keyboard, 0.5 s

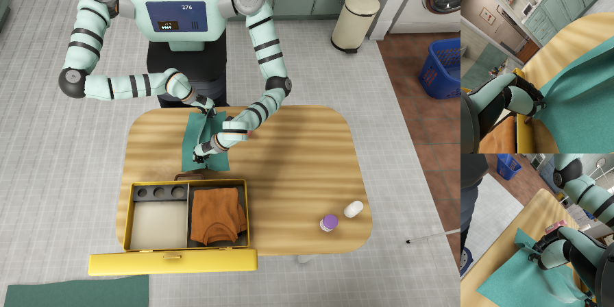R -84 931 646, -2 100 0, 99 2 -13, 0, tips 14 36 102, 17 49 105, 5 47 104. L -87 925 456, -5 100 -1, 98 5 18, 0, tips 13 -34 103, 17 -45 105, 4 -46 104. Base. Camera 981, 0 89 46, 100 -1 0

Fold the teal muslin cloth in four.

R> d6 r34 w1 L> d11 r36 index 0 1 0
